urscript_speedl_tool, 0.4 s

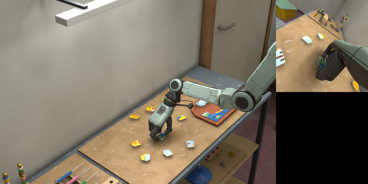R 83 1208 1465, 0 100 0, -78 0 -63, 20, tips 22 28 128, 23 83 130, 8 52 88, -13 48 79. Base. Camera 1227, -1 54 84, 100 2 0

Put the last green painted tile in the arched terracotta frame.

speedl(in_tool([0.000, 0.000, -0.008, 0.00, 0.00, 0.00]), a=5)
rq_move(244)
set_thumb([0.000, 0.008, 0.000])
set_index([0.002, -0.010, -0.002])
set_middle([0.000, 0.000, -0.012])
set_ring([0.000, 0.000, -0.008])
set_base([0.000, 0.000, 0.000])
